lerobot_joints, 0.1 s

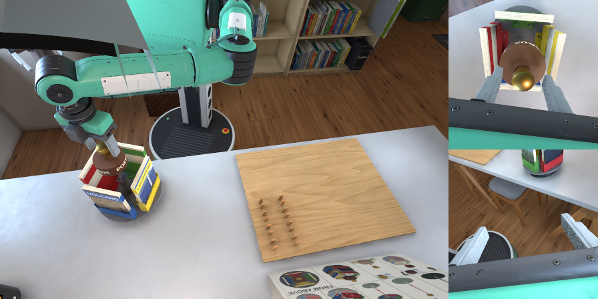R joints -17 52 44 129 -64 85 -38, 383 -367 257, 34 79 -51, 91 -41 -4, 110. L joints 100 15 -88 67 -83 99 -130, 693 54 285, -1 2 -100, 6 100 2, 60. Torso joints 558. Base. Camera 981 427 790, -58 -12 -80, -25 97 3
{"right_j1.pos": -17.1, "right_j2.pos": 52.1, "right_j3.pos": 43.9, "right_j4.pos": 129.1, "right_j5.pos": -64.4, "right_j6.pos": 85.3, "right_j7.pos": -38.0, "right_grip.pos": 100, "left_j1.pos": 100.0, "left_j2.pos": 14.9, "left_j3.pos": -87.9, "left_j4.pos": 67.5, "left_j5.pos": -83.2, "left_j6.pos": 98.8, "left_j7.pos": -130.1, "left_grip.pos": 54, "t1.pos": 558.0, "forward.pos": 0.0, "left.pos": 0.0, "turn_left.pos": 0.0}

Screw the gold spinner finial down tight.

{"right_j1.pos": -17.1, "right_j2.pos": 52.1, "right_j3.pos": 43.9, "right_j4.pos": 129.1, "right_j5.pos": -64.4, "right_j6.pos": 85.3, "right_j7.pos": -38.0, "right_grip.pos": 100, "left_j1.pos": 102.6, "left_j2.pos": 14.7, "left_j3.pos": -86.7, "left_j4.pos": 66.8, "left_j5.pos": -81.6, "left_j6.pos": 101.6, "left_j7.pos": -130.2, "left_grip.pos": 54, "t1.pos": 558.0, "forward.pos": 0.0, "left.pos": 0.2, "turn_left.pos": 0.0}
